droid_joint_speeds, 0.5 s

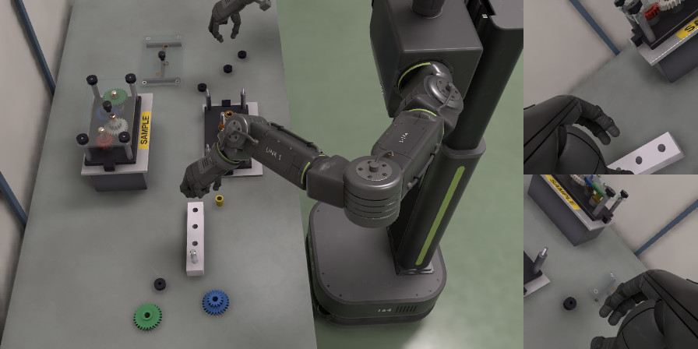R joints 121 66 -124 127 65 -56 60, 481 -223 152, 0 1 -100, 98 18 0, 20, tips 13 23 105, 20 55 105, 6 56 105, -8 34 55, -18 33 50. L joints 117 58 -123 114 62 -61 76, 540 261 139, -1 0 -100, -98 -18 1, 37, tips 13 -14 105, 20 -64 105, 5 -64 106, -8 -34 55, -18 -32 50. Torso joints 711. Base. Camera 457 1000 1173, -3 -60 -80, -100 5 0

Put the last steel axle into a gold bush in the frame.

[0.00, 0.00, 0.00, 0.00, 0.00, 0.00, 0.00, 0.75, 0.000, 0.000, 0.000, 0.000, 0.000, 0.000, 0.000, 0.000, 0.000, 0.000, 0.000, 0.000, 0.000, 0.000, 0.000, -0.13, 0.23, 0.02, -0.42, 0.16, 0.30, -0.61, 0.54, 0.000, 0.000, 0.000, 0.000, 0.000, 0.000, 0.000, 0.000, 0.000, 0.000, 0.000, 0.000, 0.000, 0.000, 0.000, 0.000, 0.000, 0.000, 0.000]
